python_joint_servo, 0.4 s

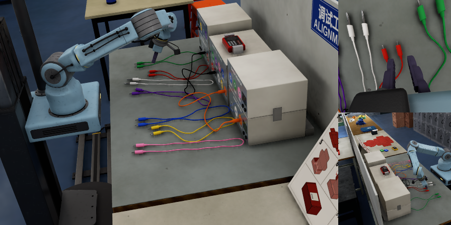R joints 17 66 72 103 -67 83 -121, 452 239 69, -39 9 -91, 23 97 0, 24. Torso joints 485. Base. Camera 380 -1637 889, 5 86 -51, 99 -13 -11
arm.servo_j([0.289, 1.151, 1.255, 1.794, -1.173, 1.444, -2.118])
arm.gripper.move(0.024)
torso.move(0.485)
base.move(0.000, 0.000, 0.000)

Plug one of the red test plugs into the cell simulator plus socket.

arm.servo_j([0.279, 1.160, 1.239, 1.791, -1.185, 1.447, -2.153])
